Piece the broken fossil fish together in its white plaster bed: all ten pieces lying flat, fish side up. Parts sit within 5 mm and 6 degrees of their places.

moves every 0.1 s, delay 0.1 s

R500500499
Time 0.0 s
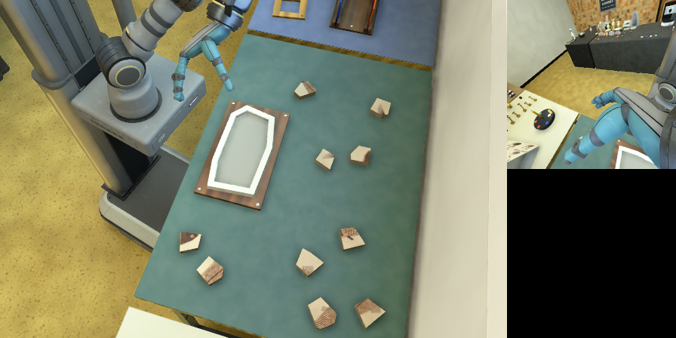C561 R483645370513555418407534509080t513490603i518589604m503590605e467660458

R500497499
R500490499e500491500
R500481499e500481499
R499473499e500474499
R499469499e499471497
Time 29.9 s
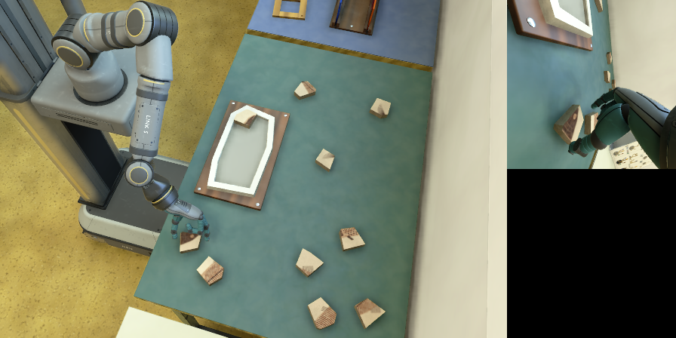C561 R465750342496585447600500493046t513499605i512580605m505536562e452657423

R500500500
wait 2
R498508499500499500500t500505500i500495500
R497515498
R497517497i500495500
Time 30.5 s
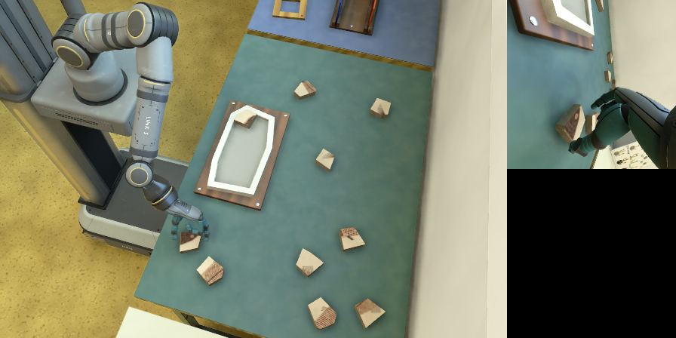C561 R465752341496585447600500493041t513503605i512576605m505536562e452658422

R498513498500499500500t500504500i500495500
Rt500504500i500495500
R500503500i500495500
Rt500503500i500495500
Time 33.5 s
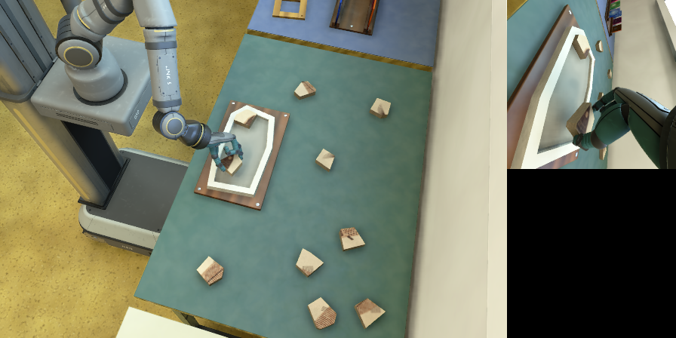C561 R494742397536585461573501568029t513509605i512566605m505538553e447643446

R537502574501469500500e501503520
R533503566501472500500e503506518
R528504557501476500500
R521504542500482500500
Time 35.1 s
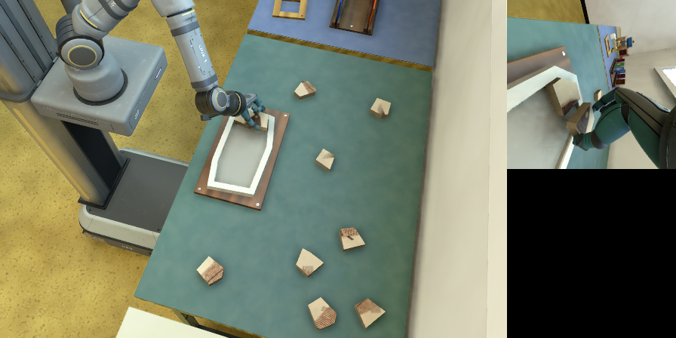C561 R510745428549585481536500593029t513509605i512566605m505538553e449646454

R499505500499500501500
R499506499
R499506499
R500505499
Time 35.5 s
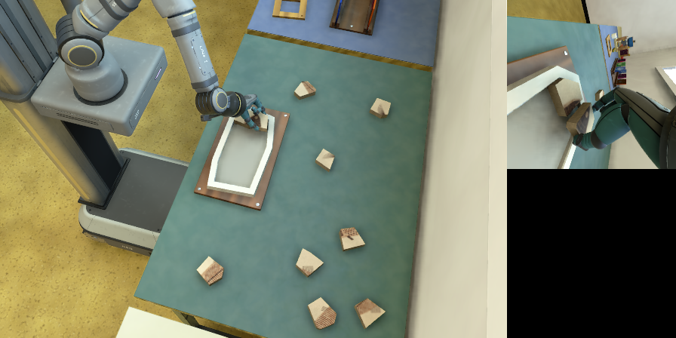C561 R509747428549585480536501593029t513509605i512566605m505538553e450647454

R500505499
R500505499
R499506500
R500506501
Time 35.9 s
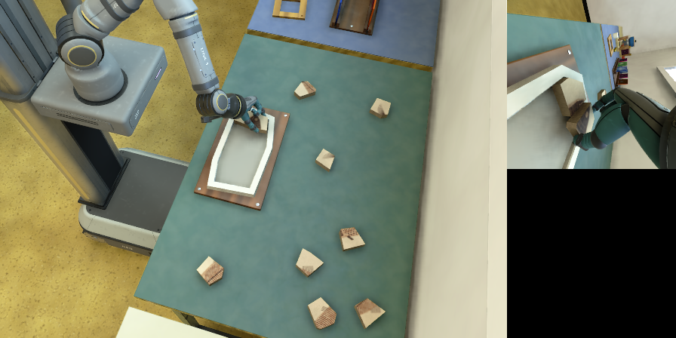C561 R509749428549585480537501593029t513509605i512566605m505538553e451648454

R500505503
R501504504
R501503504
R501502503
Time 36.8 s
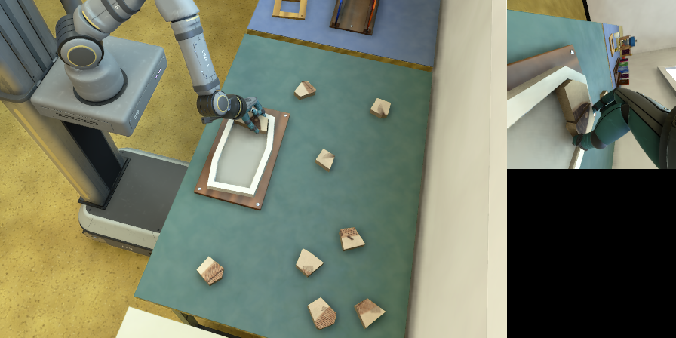C561 R510751429549585480537501593029t512509605i512565605m505538553e451649454

R500500499
Rt500518498i502484497
Rt500508500i501493500
Rt501500500i500501500
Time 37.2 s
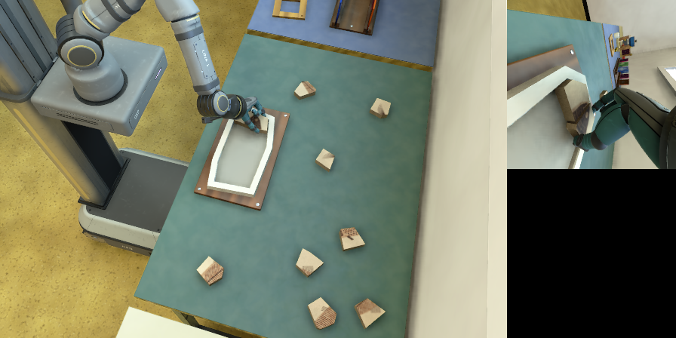C561 R510751429549585480537501593030t512508604i512565605m505538553e451649454

Rt501499500
Rt500499500i500502500
Rt500498500i500502500
Rt500496500i500506500
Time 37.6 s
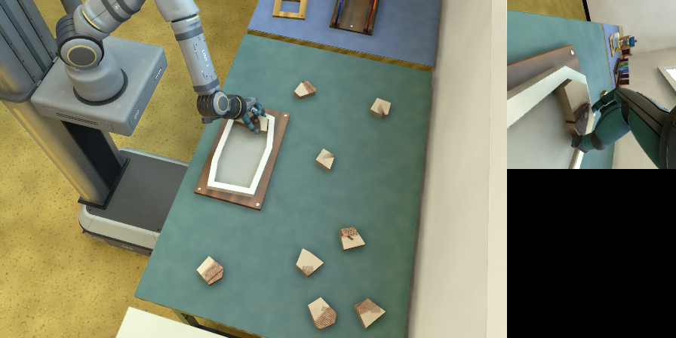C561 R510751429549585480537501593034t512506604i512567605m505538553e451649454

Rt500495500i501510500m500499504
Rt500497500i501510500m500500505
Rt500501500i501508500m500500505
Rm500500505
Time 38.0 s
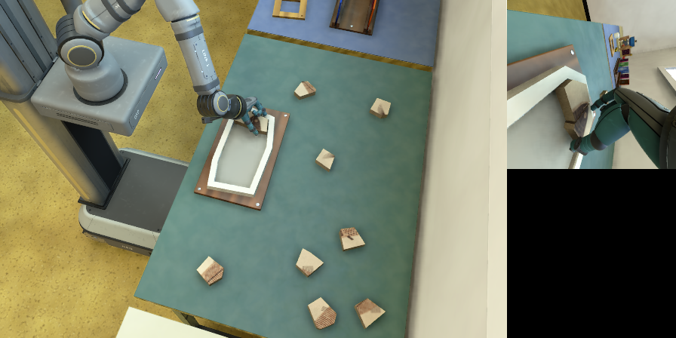C561 R510751429549585480536501593042t512502604i512577605m505537557e451649454

Ri501502500m500500504
Rm500500503
Ri501500500m500500502
Ri501499500
Ri501498500
Ri501497500
hold
Ri500497500
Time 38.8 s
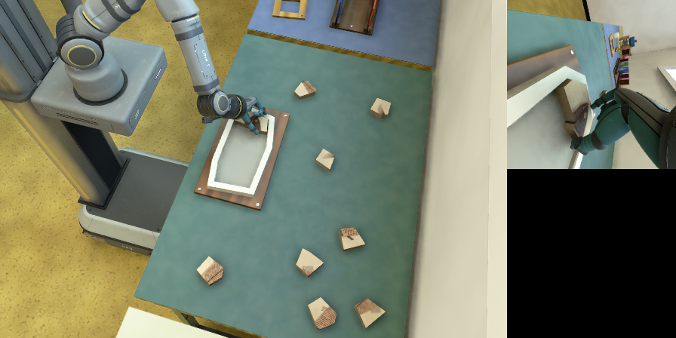C561 R510751429549585480536501593039t512504604i513575605m505537562e451649454

Ri500497500
Ri500497500
hold
R500498499t500496500i500502500
R500491500t501490500i501509500
R499484499500501500500t501489500i501511500
R496477493500504500500i500508500
R490476484500510500500
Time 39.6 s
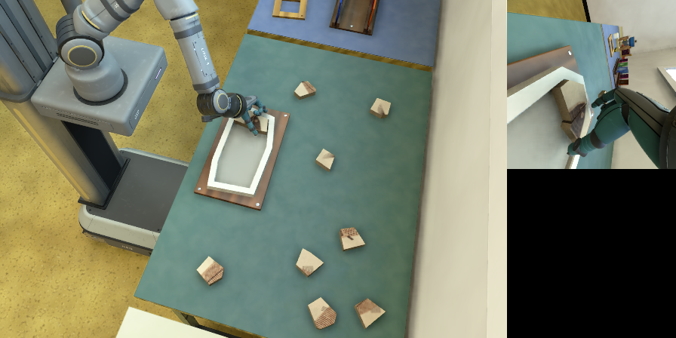C561 R509748429548585480537501593055t513494604i513586605m505537562e449646455

R483482471500517499500
R476490459500525499500t499500500
R469497447500532499500e491490493
R465499440500537500500e494492493
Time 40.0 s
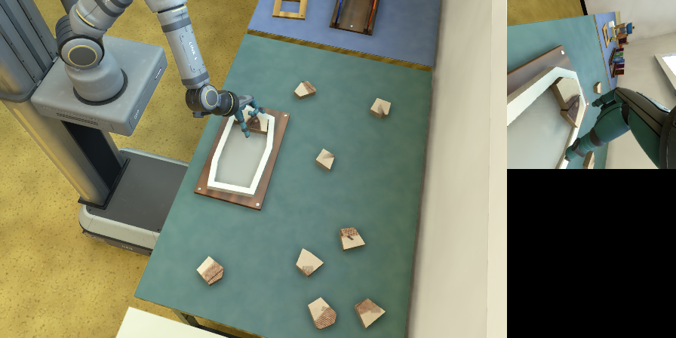C561 R504742419544585470555500584056t513492604i513585605m505537562e444641452

R462500436500539500500e496495492
R462500434499540500500e498497491
R462500433499541500500e500499490
R462500433499541500500e503502490
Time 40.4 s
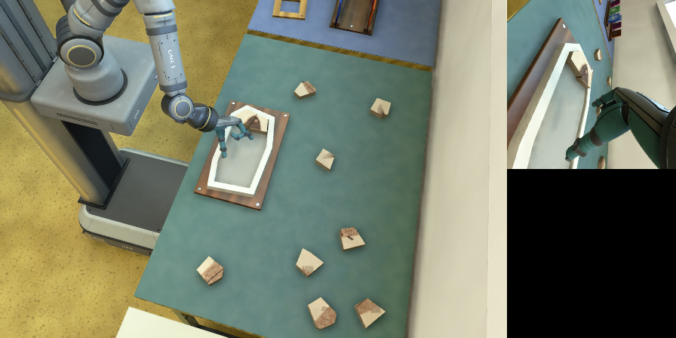C561 R491742398528585454585500552056t513492604i513585605m505537562e443639449

R462500433499541500500e505504490
R462500433499541500500e508507489
R462500433499540500500e510510487
R463499432499540500500
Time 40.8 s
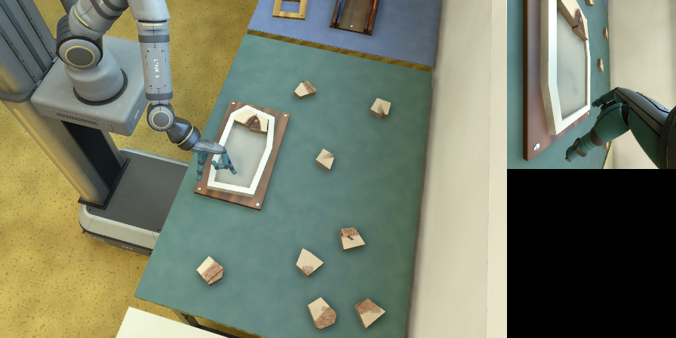C561 R477742376504584446600500508056t513492604i513585605m505537562e445641445

R463500431499540500500
R463501431499541500500
R463505431498541500500
R464510433498539501500
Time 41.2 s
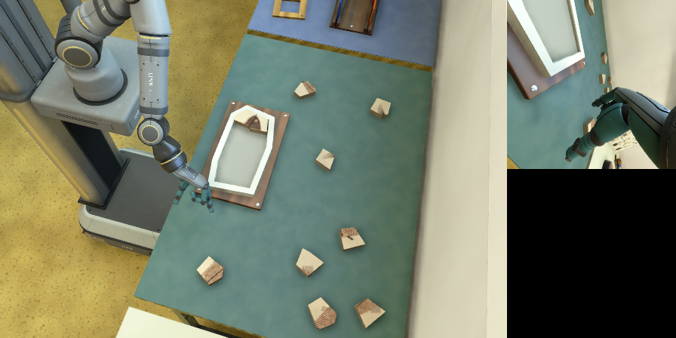C561 R464742354480584450593500463056t513492604i513585605m505537562e449646438

R468514440499535501500
R474516450499529500500
R481514463499522500500
R488511475499515500500
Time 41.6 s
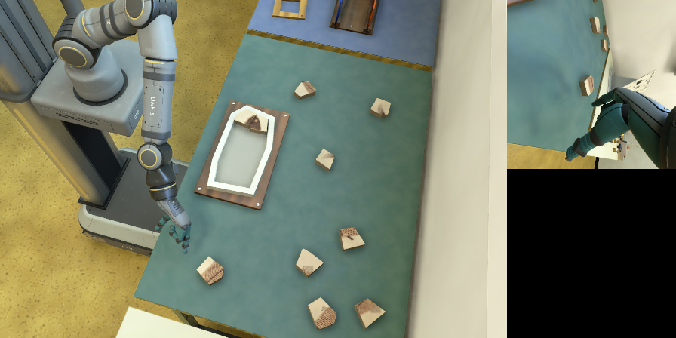C561 R452747335462583460572500431056t513492604i513585605m505537562e453654427

R493506486
hold
R499501498500501500500
R500500499
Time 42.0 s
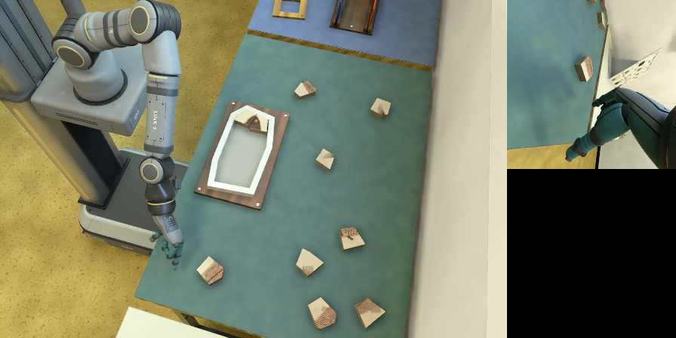C561 R450749331458583464565500424056t513492604i513585605m505537562e453657425

hold
hold
B506500500
B519500500
B535500500
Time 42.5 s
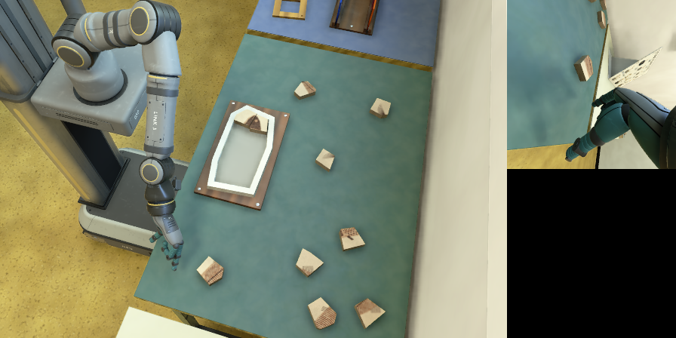C561 R451749330458583464565499424056t513492604i513585605m505537562e456657424

B547500500
B552500500
B549500500
B540500500
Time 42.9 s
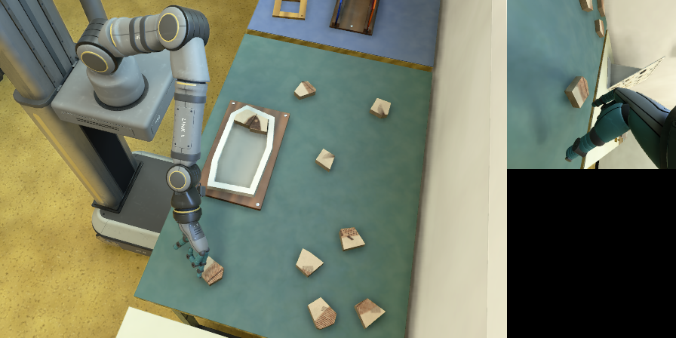C561 R471749324458583464565500424056t513492604i513585605m505537562e476657418

B525500500
hold
hold
hold
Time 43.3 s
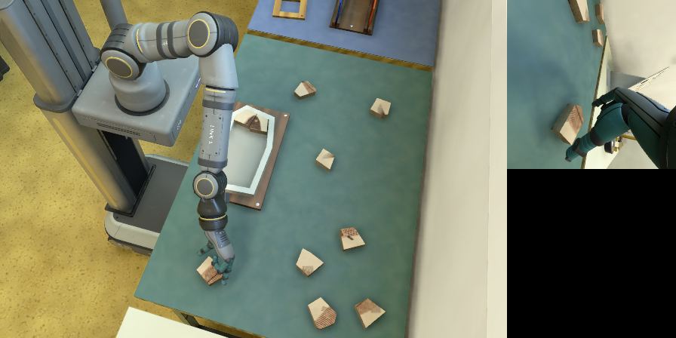C561 R479749322458583464565500424056t513492604i513585605m505537562e482657416

hold
hold
hold
hold
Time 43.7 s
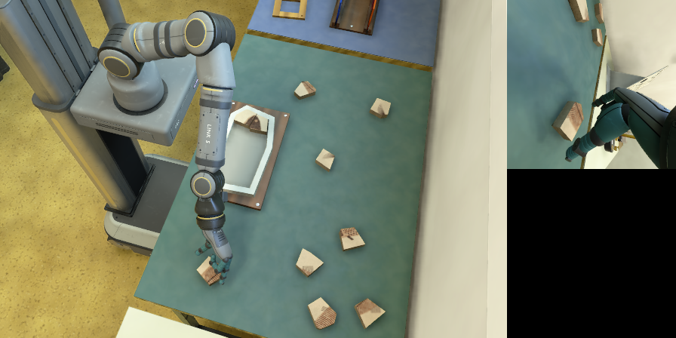C561 R479749322458583464565500424056t513492604i513585605m505537562e482657417

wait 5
R500505499t500505500i500497500
R501511499500501500500t500506500i500496500
R501516499t500505500i500497500
R501517499t500504500i500500499
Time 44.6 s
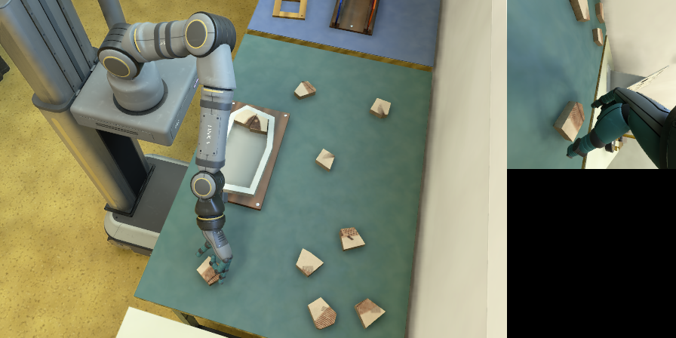C561 R479751322458583464564500424047t513498604i513579607m505537562e483660416

R501514500t500505500i500502498
R500510500t500505500
Rt500505500i500507498
Rt500505500
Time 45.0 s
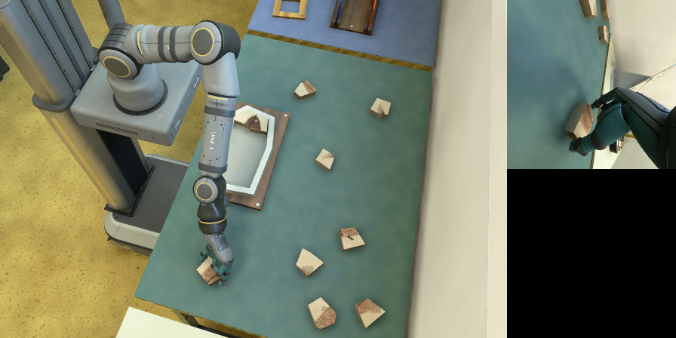C561 R479755322457583464564500423042t513503604i513579606m505537562e485663416

Rt500504500
Rt500504500
Rt500503500
Rt500503500
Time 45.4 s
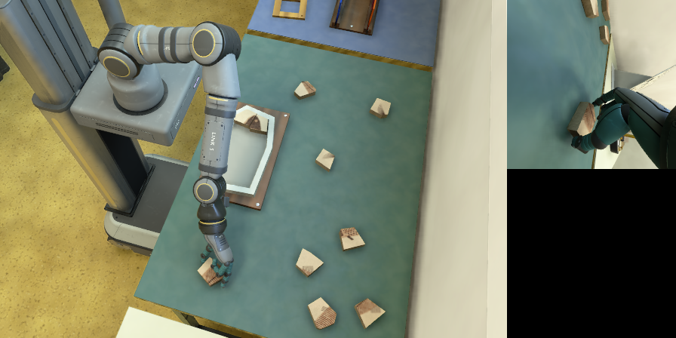C561 R479756322458583464564500423041t513507604i513585605m505537562e485663416

hold
Rt500502500
hold
Rt500502500
hold
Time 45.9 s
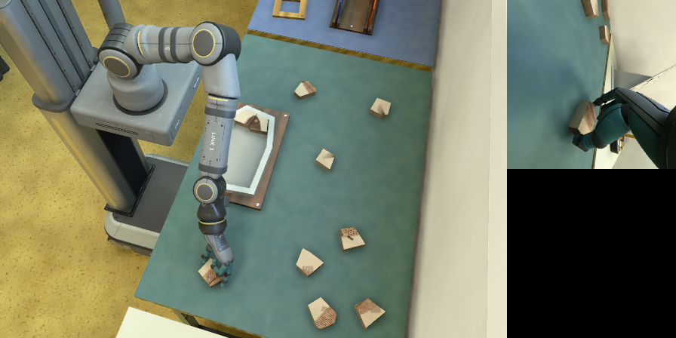C561 R479756322458583464564500423038t513510605i513585605m505537562e485663416

Rt500498500i500496501
Rt500504500i500490502m500500499
Rt500501500i500494500m500500501
Rt500497500i500499500
Rt501504500i500497501m500500499
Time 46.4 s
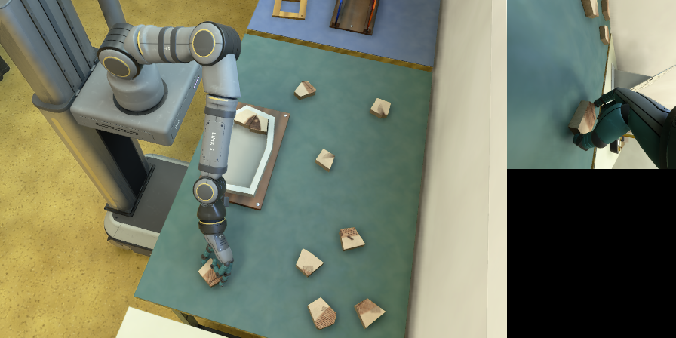C561 R479756322458583464564500423035t513510605i513579606m505537562e485663416

Rt501512499i500488502m500500497
Rt501519497i501481501
R500496500i501482500m500500497
R500489500m500500497
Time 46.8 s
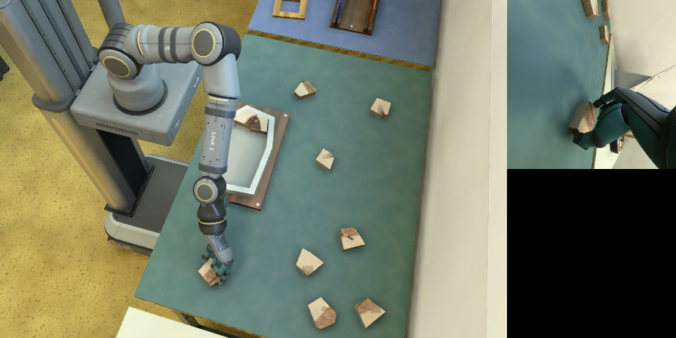C561 R479756322458583464564500423032t513512605i513577607m505537560e485663416

R501479502500503500500t501518497
R503472507500507500500m500500497
R506469516500514500500
R510471527500522500500
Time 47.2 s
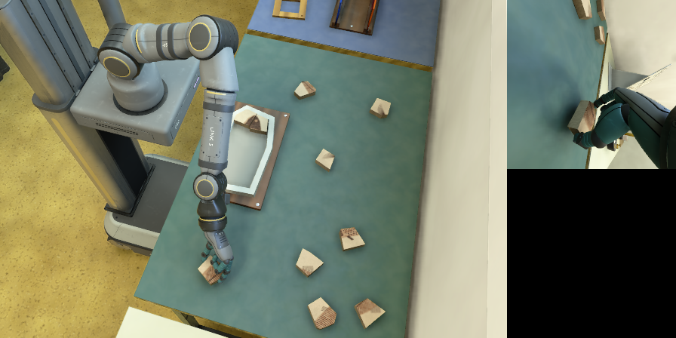C561 R479749323456583466561500421032t513512605i513577606m505537556e483657419

R513477537500530500500m500500498
R516486546500537500500
R518494551500542500500
R519498554500544500500m500501498
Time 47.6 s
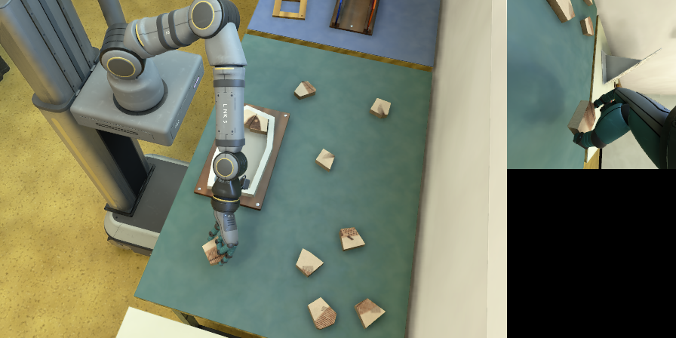C561 R483742335448583483531500405032t513512605i513577606m505537554e486658433

R518499555500545501500
R517500555501545501500
R517500555501546501500
R517500554501546500500
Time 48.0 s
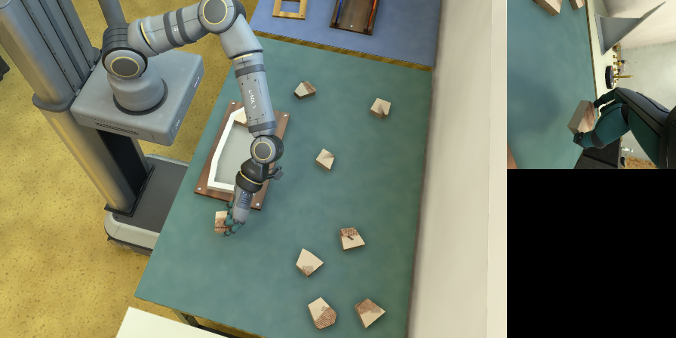C561 R489742354446583510481500402033t513512605i513577606m505538553e489664438

R517500555500545500500
R516500555501545500500
R515500555501545501500
R514500554501546501500
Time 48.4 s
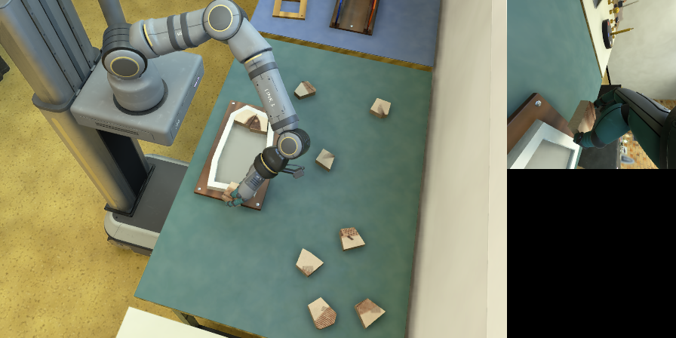C561 R495742373458584535436500423033t513512605i513577606m505538552e490668436

R514500555501546501500
R514499555501546500500
R514500555501546500500
R514501556501545500500
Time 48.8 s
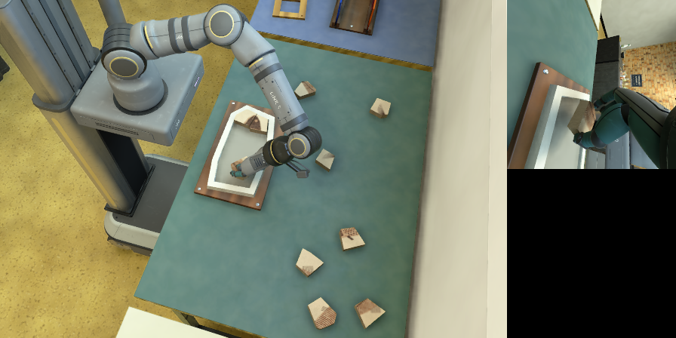C561 R501742391481584551407500465033t513512605i513577606m505538552e490668435

R513503553501543501500
R511504547501538501500
R509504537501531501500
R507503527501523500500
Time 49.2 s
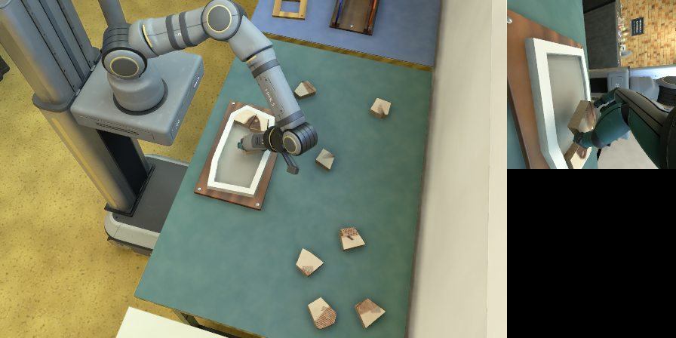C561 R506743408506583555401500510033t513512605i513577606m505538552e489664438

R504503517500515500500
R502504509
R501504503
hold
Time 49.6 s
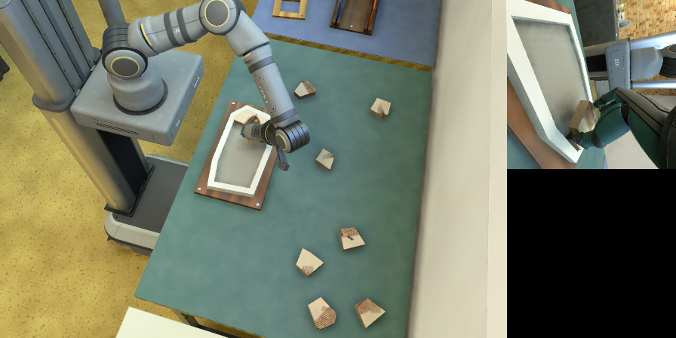C561 R508744414515583553404500527033t513512605i513577606m505538552e488663439

hold
hold
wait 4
R499500500501500500500
R498500500502501499500
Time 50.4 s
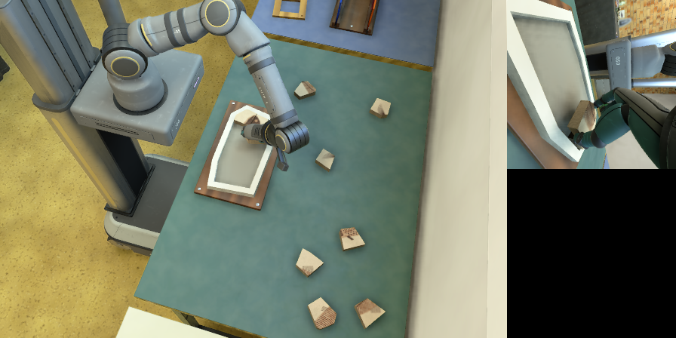C561 R508745414515583553404500527033t513512605i513577606m505538552e489663439

R498502501
R499504500
R500505500
R500506499
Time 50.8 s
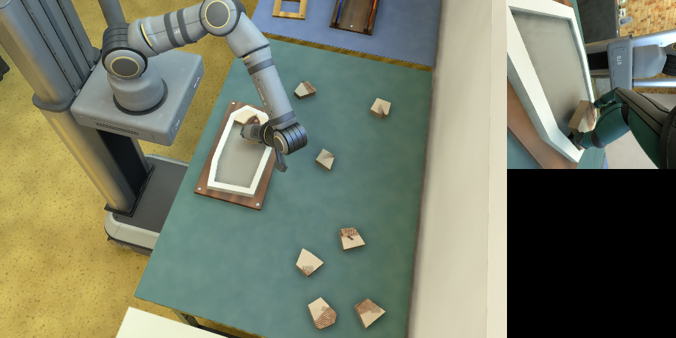C561 R508746415516582554404500528033t513512605i513577606m505538552e489664438

R500505499
R500505500
R500505500
R500506500
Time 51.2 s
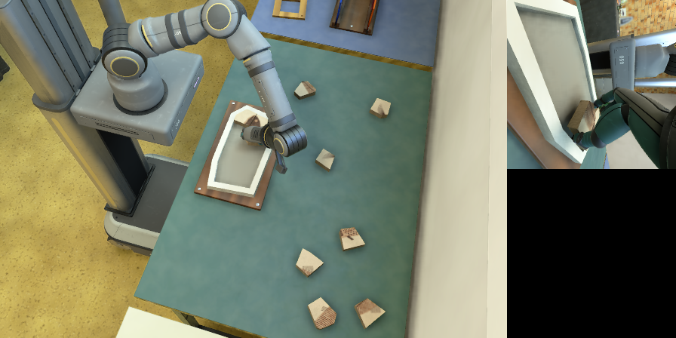C561 R508748415516582554404500528033t513512605i513577606m505538552e489665438

R500506500
R501505502
R502504503
R502503503
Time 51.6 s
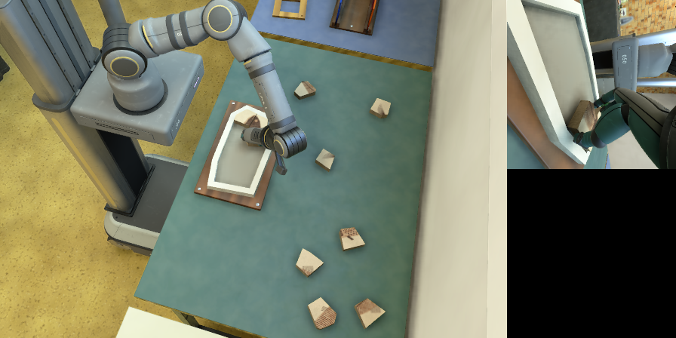C561 R508750415516582554404500528033t513512605i513577606m505538552e489666438

R501502502
R501501501
hold
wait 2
Rt501510499i500490501
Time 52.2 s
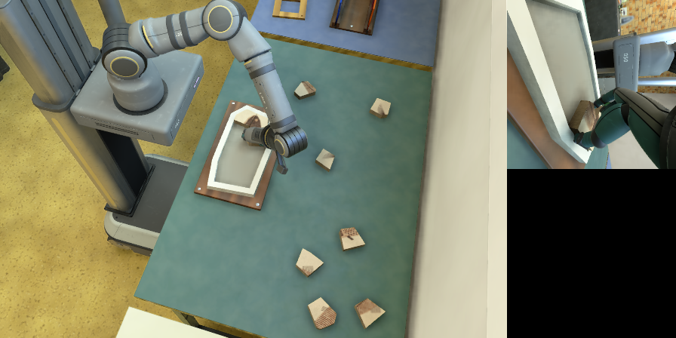C561 R508751416516582554404501528033t512512605i513577606m505538552e490666438

R500501500500500500500t500502500i500498500
Rt500499500i500501500
Rt500498500i500501500
Rt501498500i500501501
Rt501497500i500501500
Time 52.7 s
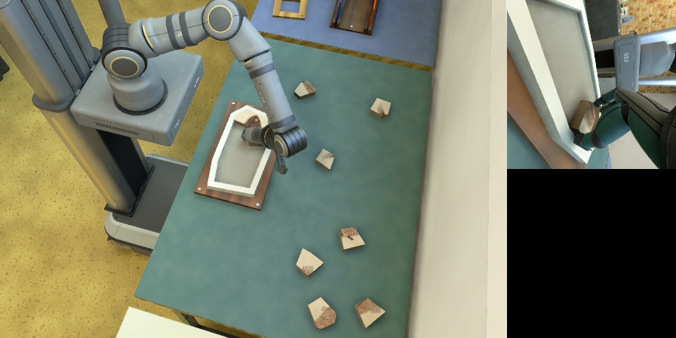C561 R508751416517582554404501528036t512511604i513580606m505538552e490666438

Rt501490500i500504499m500499503
Rt502485500i500506499m500499506
Rt502485499m500498506
Rt502489499i500501500m500500506
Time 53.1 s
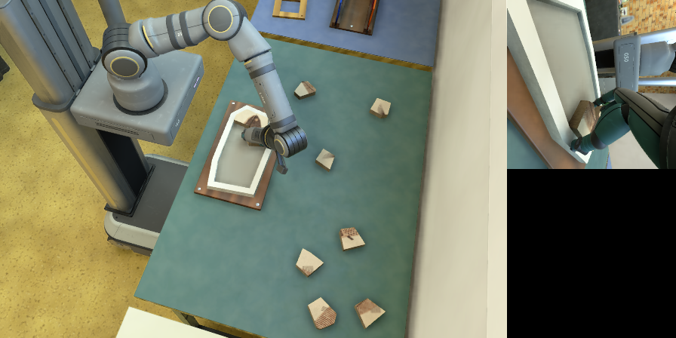C561 R509751416516582554404501528051t513498605i513586605m505536558e490666438

Rt500499500i499498501m500500504
Rt500503500i500497500
Ri500497500
Ri500497500m500500501
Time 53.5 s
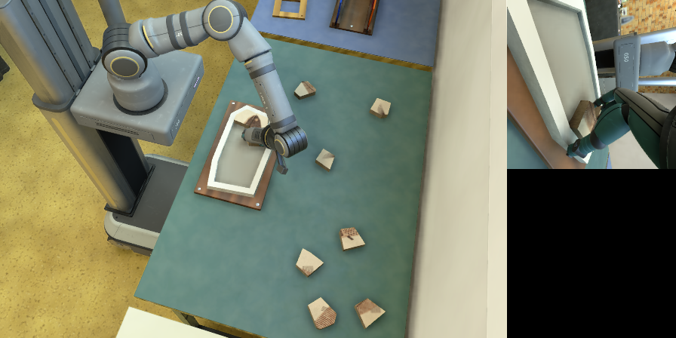C561 R509751416516582554404501528049t513497604i513582605m505536561e490666438

Rt500501500
hold
R500499500t500504501i500499500
R500493500
R500485500t500509501i500493501m500500499
R503478499498498500500t500515500i500486501m500500497
R508474498495495501500t501519499i501481500e496491510
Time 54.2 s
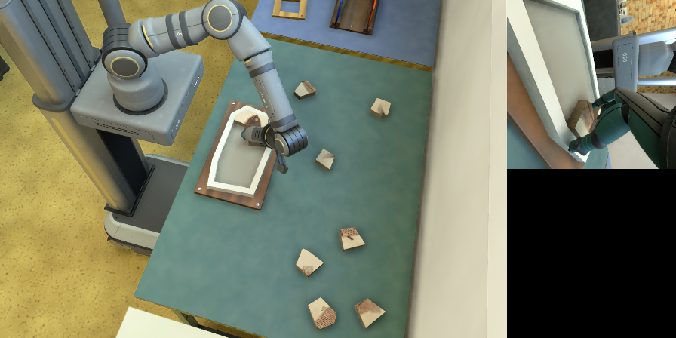C561 R509748416516582554404501528040t513504605i513576606m505536562e489664439

R516479496489490502500t501516499i501484499m500500497
R524486494484484503500t500489500i500510499m500500503
R532493493478479503500t499484500
R537497492474476502500i499514499m500500503
